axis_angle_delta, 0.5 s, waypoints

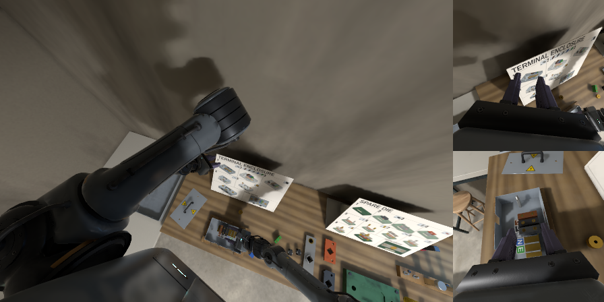R 173 -11 50, -18 71 -68, 97 25 0, 51. L 396 232 338, 61 -25 -75, -36 -93 1, 32. Base. Camera 210 35 1018, 35 24 -90, 57 -82 0

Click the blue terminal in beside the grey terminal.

right position: -0.6 -16.9 0.5; rotation: 0.18 0.02 -0.98 19.0
left position: 0.0 0.0 0.0; rotation: -0.79 0.17 -0.59 0.1
base: 0.0 0.0 0.0
